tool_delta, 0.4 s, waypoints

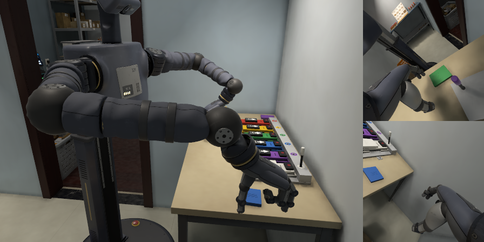R 173 363 457, 0 100 0, 99 0 13, 79, tips 15 0 125, 24 93 126, 6 94 126, -10 40 66, -21 39 60. L 144 450 1187, 1 100 -1, 100 -1 -7, 76, tips 15 -1 124, 24 -92 125, 6 -92 125, -10 -41 66, -22 -39 60. Base. Camera 1346, 0 34 94, 100 1 0

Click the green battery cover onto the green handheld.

R500500500500500500501i500500500m500500500l500500500 L545462511501500498501t500501500i500499500m500499500r500500500l501500500 B500500500
